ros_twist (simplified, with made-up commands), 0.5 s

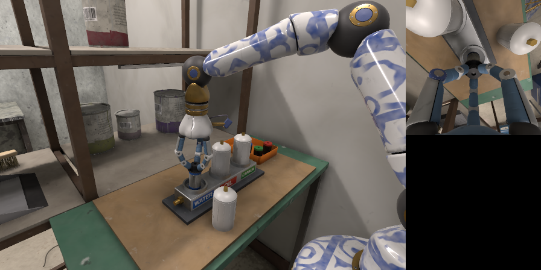R 535 69 149, 0 1 -100, -50 87 1, 20, tips 0 -18 146, 16 9 146, -15 10 146. Base. Camera 151 445 460, 64 -67 -38, -72 -70 3

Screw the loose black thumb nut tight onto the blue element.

twist: {linear: {x: 0.000, y: 0.000, z: -0.001}, angular: {x: 0.00, y: 0.02, z: -2.18}}
gripper: {position: 0.005}
thumb: {thumb_x: 0.000, thumb_y: 0.005, thumb_z: -0.002}
index: {index_x: -0.005, index_y: -0.003, index_z: -0.003}
middle: {middle_x: 0.004, middle_y: -0.002, middle_z: -0.003}
cmd_vel: {linear: {x: 0.000, y: 0.000}, angular: {z: 0.000}}
